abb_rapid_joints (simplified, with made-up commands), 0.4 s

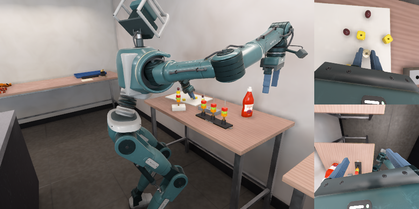R joints 109 64 -91 85 97 -107 82, 468 -408 306, 0 0 -100, -87 -50 0, 110. L joints 93 62 -124 109 -134 49 80, 497 334 41, 49 9 -87, 19 -98 1, 22. Torso joints 305. Base. Camera -161 -979 518, 24 91 -34, 96 -28 -6
T_ROB_R: MoveAbsJ [108.8,64.1,-90.8,85.4,97.3,-106.7,82.5], v10, fine, tool0;
T_ROB_R: g_MoveTo 110.0;
T_ROB_L: MoveAbsJ [92.9,62.5,-123.7,108.8,-134.0,49.0,79.8], v10, fine, tool0;
T_ROB_L: g_MoveTo 22.4;
Set_torso [304.7];
Set_base [0.0,0.0,0.0];

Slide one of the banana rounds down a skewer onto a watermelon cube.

T_ROB_R: MoveAbsJ [109.1,64.0,-90.7,85.0,97.4,-107.0,82.4], v10, fine, tool0;
T_ROB_L: MoveAbsJ [99.5,57.1,-120.9,114.1,-127.5,59.3,82.9], v200, fine, tool0;
T_ROB_L: g_MoveTo 21.7;
Set_torso [301.6];
Set_base [-0.1,0.0,0.0];
